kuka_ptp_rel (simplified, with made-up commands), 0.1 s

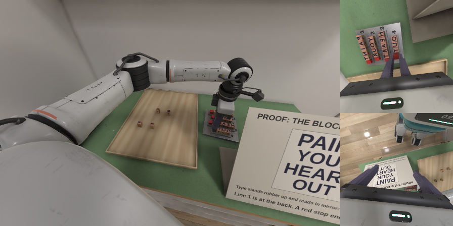R joints 155 30 -114 93 -35 102 -123, 343 -146 378, 0 0 -100, 0 100 0, 128. L joints 91 17 -90 75 -94 89 -16, 549 72 64, 9 2 -100, -96 -27 -9, 19. Torso joints 287. Base. Head 34 43. Camera 139 46 462, 61 41 -68, 56 -83 0

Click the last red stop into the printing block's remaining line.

R: PTP_REL {A1 0.00, A2 -0.08, A3 0.02, A4 -0.03, A5 0.02, A6 0.00, A7 0.03}
L: PTP_REL {A1 -0.22, A2 0.39, A3 -0.40, A4 1.42, A5 -1.15, A6 -0.78, A7 1.11}
L: GRIP(0.0)
